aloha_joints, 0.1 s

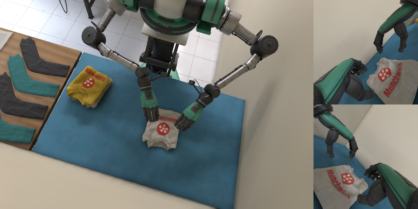R joints 64 28 -74 106 15 -52 55, 549 74 118, 37 23 -90, 77 46 44, 59, tips 15 10 124, 21 84 125, 4 84 125, -12 84 121, -27 87 110. L joints 82 77 -94 116 37 -18 47, 548 219 117, 39 -19 -90, -80 42 -43, 59, tips 15 -10 125, 21 -84 125, 4 -84 126, -12 -85 121, -28 -87 109. Torso joints 244. Base. Camera 847 87 1031, -36 -1 -93, -27 96 9
[1.437, 1.339, -1.634, 2.025, 0.638, -0.315, 0.813, 0.62, 0.015, -0.010, 0.125, 0.021, -0.084, 0.125, 0.004, -0.084, 0.126, -0.012, -0.085, 0.121, -0.028, -0.087, 0.109, 1.120, 0.497, -1.288, 1.852, 0.261, -0.902, 0.966, 0.62, 0.015, 0.010, 0.124, 0.021, 0.084, 0.125, 0.004, 0.084, 0.125, -0.012, 0.084, 0.121, -0.027, 0.087, 0.110, 0.244, 0.000, 0.000, 0.000]

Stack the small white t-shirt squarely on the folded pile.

[1.292, 1.402, -1.533, 2.117, 0.356, -0.331, 1.061, 0.62, 0.015, -0.009, 0.125, 0.021, -0.084, 0.125, 0.004, -0.084, 0.126, -0.012, -0.085, 0.121, -0.027, -0.087, 0.109, 1.052, 0.521, -1.283, 1.936, 0.142, -0.938, 1.029, 0.62, 0.015, 0.010, 0.124, 0.021, 0.084, 0.125, 0.004, 0.084, 0.125, -0.012, 0.084, 0.121, -0.027, 0.087, 0.110, 0.244, 0.000, 0.000, 0.000]
